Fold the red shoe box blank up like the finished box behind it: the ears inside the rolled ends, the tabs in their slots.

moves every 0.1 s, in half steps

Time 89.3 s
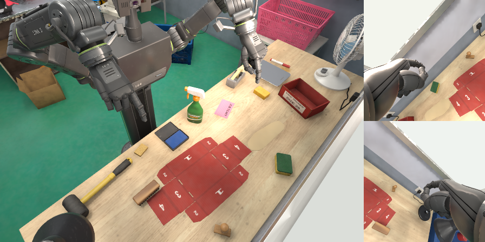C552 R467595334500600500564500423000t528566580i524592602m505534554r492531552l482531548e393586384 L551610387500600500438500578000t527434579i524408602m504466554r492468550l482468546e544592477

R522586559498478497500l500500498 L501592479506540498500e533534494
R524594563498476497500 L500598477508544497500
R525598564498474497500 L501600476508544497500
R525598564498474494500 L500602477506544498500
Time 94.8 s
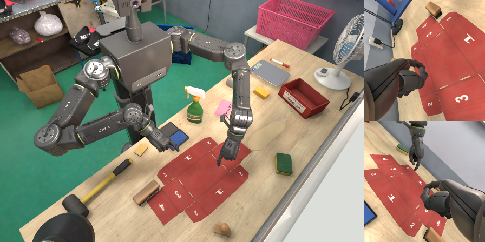C552 R484691367511599503585493447000t528565580i524592602m505534554r492532550l482531546e387662355 L548704362523597509556479580000t527434579i524408602m504466554r492468550l482468546e556641449

R546506561481478502500e571486477
R530502545486484501500e549486484
R518500529491490502500e534492491
Re516494495
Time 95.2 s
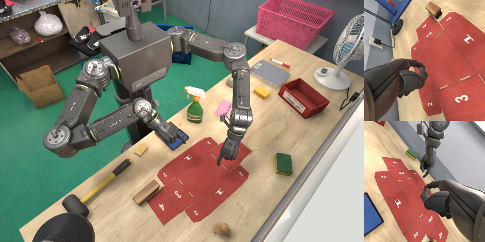C552 R490691374509599496589490456000t528565580i524592602m505534554r492532550l482531546e397659352 L548704362523597509556479580000t527434579i524408602m504466554r492468550l482468546e556641449

R502500506
hold
hold
R501504507 L500504503
R508526527501498502500e523496497 L499528506
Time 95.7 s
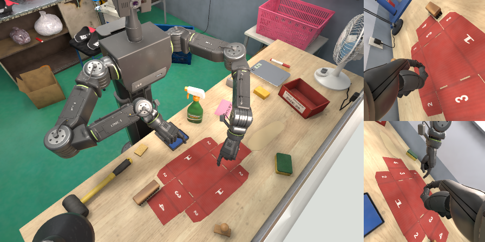C552 R490692374509599496589490456000t528565580i524592602m505534554r492532550l482531546e398659352 L548704362523597509556479580000t527434579i524408602m504466554r492468550l482468546e556642449

R515552552501498504500e547490491 L497556510
R522570567502496506500e569482491 L497574510
R525578570503498508500e579482491 L497578510
R523580564503498508500e582492497 L498574507
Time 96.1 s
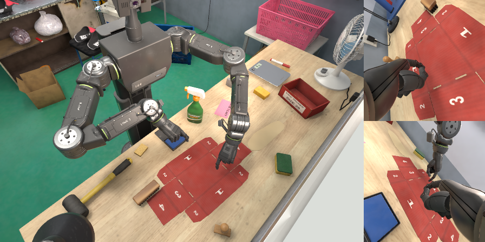C552 R493702383506600497590493457000t528565580i524592602m505534554r492532550l482531546e407657350 L548715363523597509556479580000t527434579i524408602m504466554r492468550l482468546e556647448

R519582556e571508500 L498566507
R516584546e558530505 L499552506
R515582534501498502500 L499538506
R509558521 L501522504
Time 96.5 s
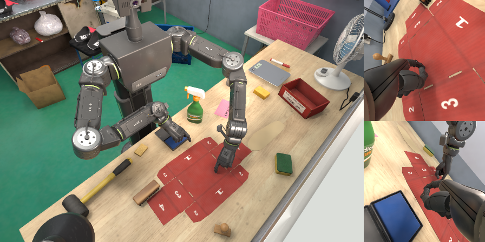C552 R496717391504600498591496458000t528565580i524592602m505534554r492532550l482531546e418661351 L548724364523597508556480580000t527434579i524408602m504466554r492468550l482468546e555652448

R505530509
Li501501501
hold
hold
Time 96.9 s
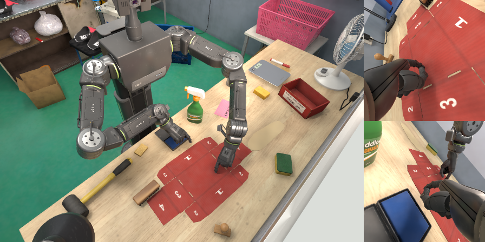C552 R497721393503600498591496458000t528565580i524592602m505534554r492532550l482531546e420663352 L548724364521598506556483581000t527434579i524407602m504466554r492468550l482468546e555653448

hold
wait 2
R499500496
hold
hold
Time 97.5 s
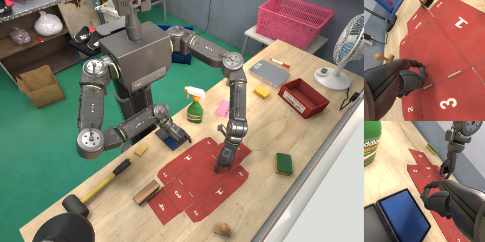C552 R497721392503600498591496458000t528565580i524592602m505534554r492532550l482531546e419663352 L548725364521598506556483581000t527434579i524407602m504466554r492468550l482468546e556653448

hold
R504508492
R509516485 L500516500
R514522482 L503516495
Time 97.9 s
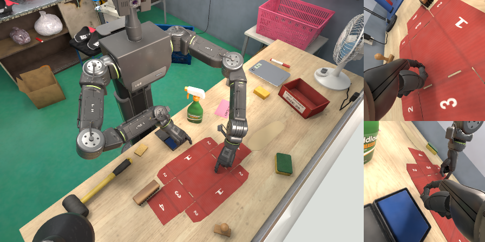C552 R497722391503600498591496458000t528565580i524592602m505534554r492532550l482531546e419664352 L548725364521598506556483581000t527434579i524407602m504466554r492468550l482468546e555653448

R515522480 L508516488
R510516487 L514516482
R505508491 L517516479i498501500
L518518478i498501500
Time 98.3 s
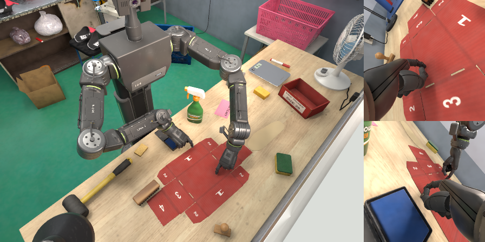C552 R499725389503600498591496458000t528565580i524592602m505534554r492532550l482531546e419665352 L549725362520598506557483580000t527434579i529407601m504466554r492468550l482468546e554655446

L518516481i496502501
L513516490
L504516499i492502502
hold
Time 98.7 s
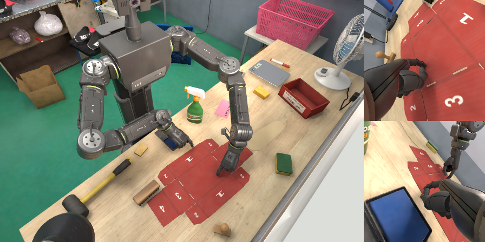C552 R499725389503600498591496458000t528565580i524592602m505534554r492532550l482531546e419665352 L551725360520598507557483580000t527434579i531406601m504466554r492468550l482468546e552657444

Li491503502
Li491505503
Li490505503
Li490506503
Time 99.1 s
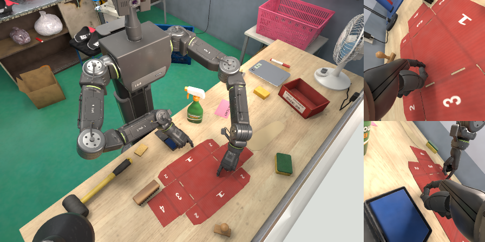C552 R499725389503600498591496458000t528565580i524592602m505534554r492532550l482531546e419665352 L551725360520598506557483580000t527434579i527405601m504466554r492468550l482468546e552657444

Li490507502
Li490507502
Li490507502
R503502500
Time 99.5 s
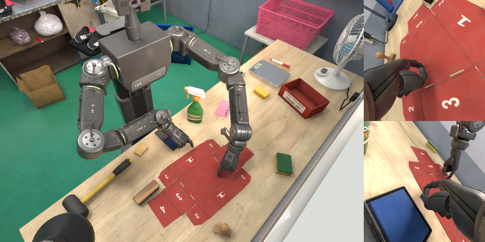C552 R499725389503600498591496458000t528565580i524592602m505534554r492532550l482531546e419665352 L551725360520598506557483580000t527434579i523406601m504466554r492468550l482468546e552657444

R503502500 Li494508503
Li494508503
Li495509503
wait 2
R500508500500496500500 L504514505i496509503
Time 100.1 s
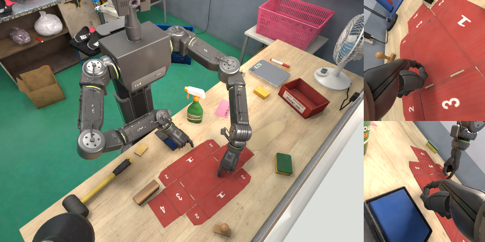C552 R499725389503600498591496458000t528565580i524592602m505534554r492532550l482531546e420665352 L550725360521598506557483580000t527434579i521406601m504466554r492468550l482468546e552657444

R499516498501492502500 Li496510503
R498522497502488503500 L502514506
R498522497501488504500 L504514505
R504516492 Li498511503
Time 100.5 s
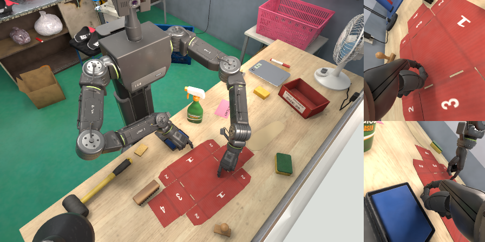C552 R499728389502600499593498464000t528565580i524593602m505534554r492532550l482531546e418666352 L550725360521598506557483580000t527434579i520406601m504466554r492468550l482468546e552656445

R510508487500496500500
R510506487 Li499511503
Li500512503
R503498495500500503500i498501500
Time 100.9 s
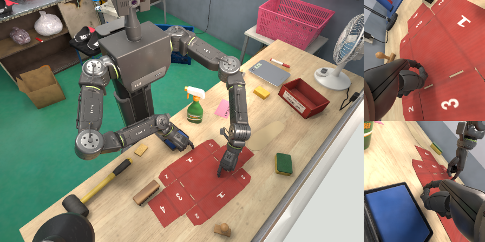C552 R500728387503600499594497466000t528565580i526591602m505534554r492532550l482531546e418665352 L550725360521598506557482580000t527434579i520406601m504466554r492468550l482468546e552656445

R503488498e508482497 Li501512504
R503478498i497501500
R503470500i499500500 L505514506506500495500i501513504
R502468499 Li501513504
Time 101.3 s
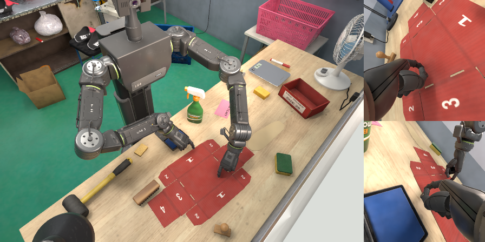C552 R500724387502600499594498466000t528565580i523593602m505534554r492532550l482531546e418663351 L551725360521598506557483581000t527434579i522406601m504466554r492468550l482468546e552656445

R503468495i501500500 Li501514504
R507470492i501500500
R509472493 Li502515504
R508480494
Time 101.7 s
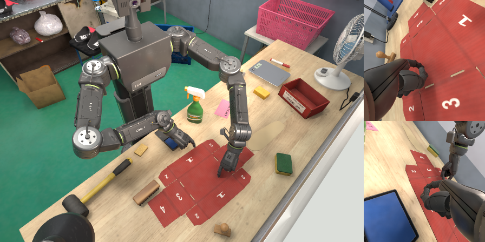C552 R501719385502600499594498465000t528565580i524593602m505534554r492532550l482531546e418659351 L551725359521598506556483581000t527434579i523406601m504466554r492468550l482468546e552656445

hold
Li502516504
R501498502
hold
Li502516505
hold
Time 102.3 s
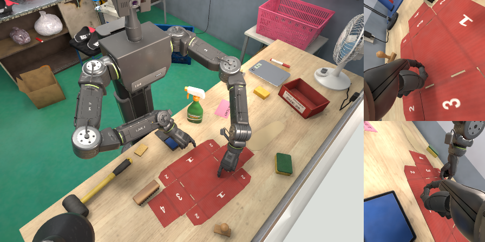C552 R502719385502600499594498465000t528565580i524593602m505534554r492532550l482531546e418658351 L551725359521598506556483581000t527434579i523407601m504466554r492468550l482468546e552656445

Li502517505
R502500503 Li503516504
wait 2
R500500503
hold
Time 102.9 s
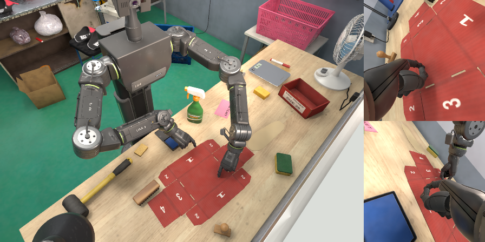C552 R502719385502600499594498465000t528565580i524593602m505534554r492532550l482531546e418659351 L551725359521598506556483581000t527434579i524407602m504466554r492468550l482468546e552656445

hold
R501500502
R483504495499504496500 Li503516504
R448510483494508487500
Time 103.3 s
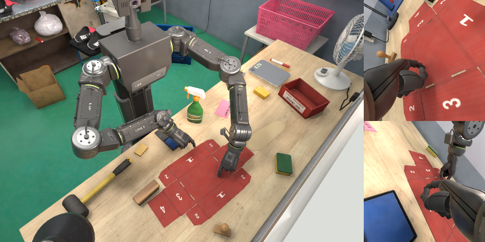C552 R500719385503600499593496464000t528565580i524593602m505534554r492532550l482531546e418659351 L551725359521598506556483581000t527434579i524406602m504466554r492468550l482468546e552656445

R418520473491512479500
R405528471491514479500e378526513 Li502517504
R416538472494510482500e391524520
R440550476495506491500e424518517
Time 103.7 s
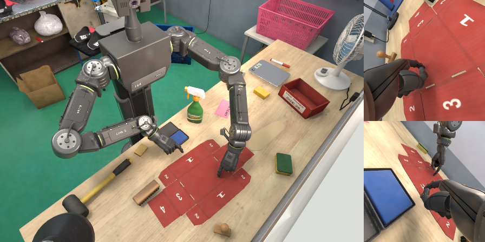C552 R486724379515599494590484459000t528565580i524593602m505534554r492532550l482531546e399663352 L551724359521598506556483581000t527434579i524407602m504466554r492468550l482468546e553656445

R465552485 Li502517503
R484542492
R498526494
R508512488
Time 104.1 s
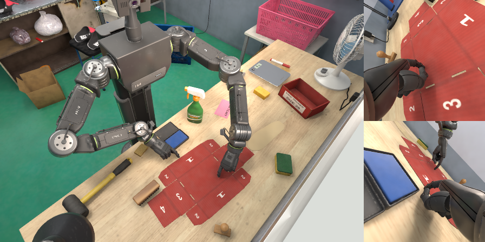C552 R483730377516599493589483458000t528565580i525593602m505534554r492532550l482531546e393666354 L551725359521598506556483581000t527434579i524407601m504466554r492468550l482468546e552656445

R512504486 Li502518504
R511504488
hold
hold
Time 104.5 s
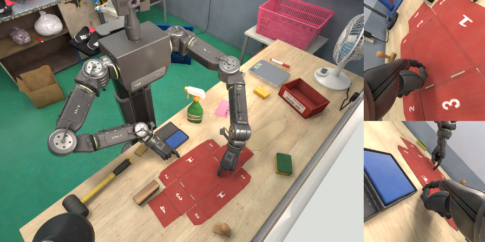C552 R484730376517598493589482459000t528565580i526588603m505534554r492532550l482531546e393666354 L550724359521598506556483581000t527434579i524409602m504466554r492468550l482468546e552656444

Ri498505499 Li502516504
Ri497506498
Li502515504
Ri497507498
R506504495i496508498
R506496495i496509497 Li502514503
R506486495
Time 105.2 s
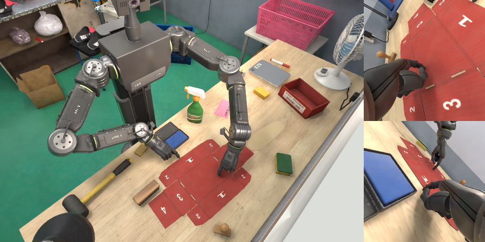C552 R484730376517598493589482459000t528565580i525588604m505534554r492532550l482531546e393666354 L551724359521598506556483581000t527434579i524410603m504466554r492468550l482468546e552656444

R506476495i495510496 Li502513503
R505470496i496510496 Li502512503
R506468495i497510496
R505468496i502498501 Li502511502
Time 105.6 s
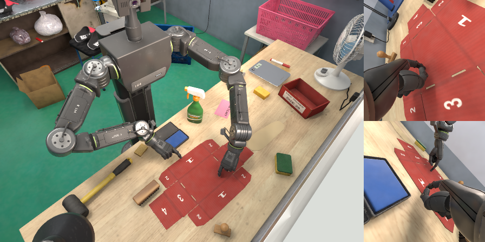C552 R485725375515599493589483458000t528565580i521598600m505534554r492532550l482531546e393664354 L551724359521598506556483581000t527434579i524410603m504466554r492468550l482468546e552656445

R508468494i503495502
R508472494 Li502510502
R506480495
hold
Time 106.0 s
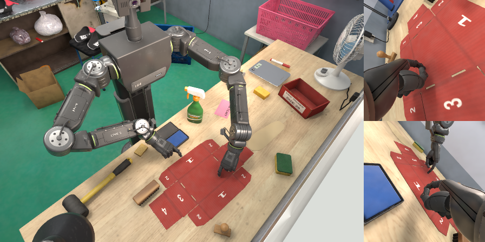C552 R486721374515599493589483458000t528565580i524593602m505534554r492532550l482531546e393661353 L551724359521598506556483581000t527434579i524410603m504466554r492468550l482468546e552656445

Li502509502
hold
hold
R515498509501486502500e515490496 Li502508503
R528498516501470504500e524482491
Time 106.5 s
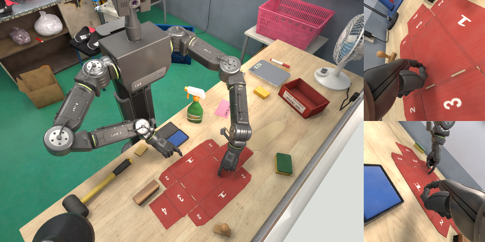C552 R487721374515599494591484462000t528565580i524593602m505534554r492532550l482531546e393660353 L551724359521598506556483581000t527434579i524410603m504466554r492468550l482468546e552656445

R539496523501460504500e534474488
R542500528502458506500 Li502507502
R545508538502464509500 Li502508502
R548522544502470512500
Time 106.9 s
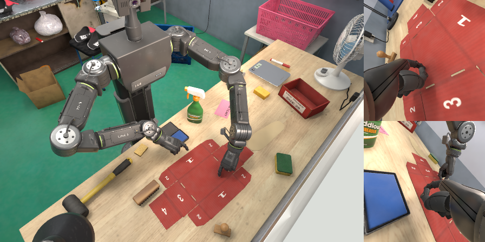C552 R494721379512599498598488484000t528565580i524593602m505534554r492532550l482531546e401657351 L551724360521598506556483581000t527434579i524409603m504466554r492468550l482468546e552656445

R541536542503482510500 Li502507502
R532544534
R518542519 Li502506501
R509534508500500497500
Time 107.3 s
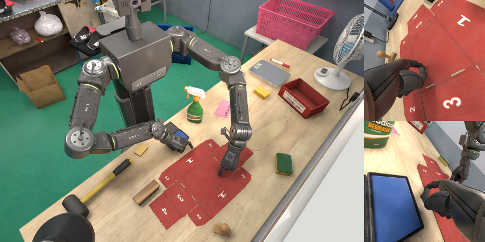C552 R499728385508600499599492489000t528565580i524593602m505534554r492532550l482531546e411660351 L551724360521598506556483581000t527434579i524409602m504466554r492468550l482468546e553656445

R506524495498500488500 Li502506501
R508518488498500481500
R508514488498500484500 Li502507502
Ri499499501
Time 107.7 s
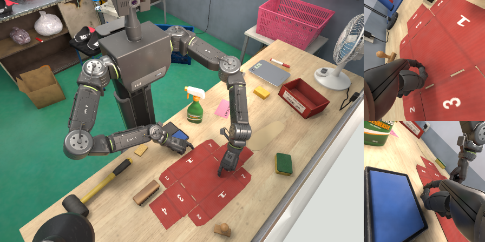C552 R500730384518598499598482490000t528565580i526592602m505534554r492532550l482531546e408665352 L551724360521598506556482581000t527434579i523409602m504466554r492468550l482468546e552656445

R505496493i498499501
R503484495
R502476496e506476495 Li503507503
R502470499
